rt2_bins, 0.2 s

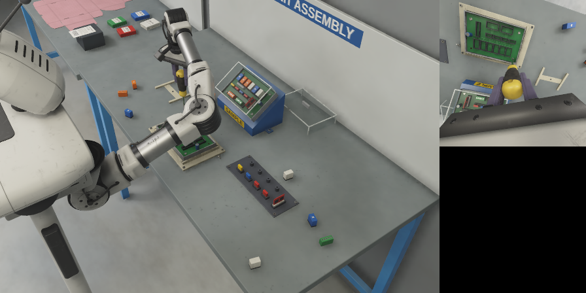R 691 275 195, 1 0 -100, -45 89 -1, 31. Base. Camera 111 -853 1044, 40 62 -68, 83 -55 -1

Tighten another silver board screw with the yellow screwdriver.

0 128 127 126 129 129 45 204 128 128 128
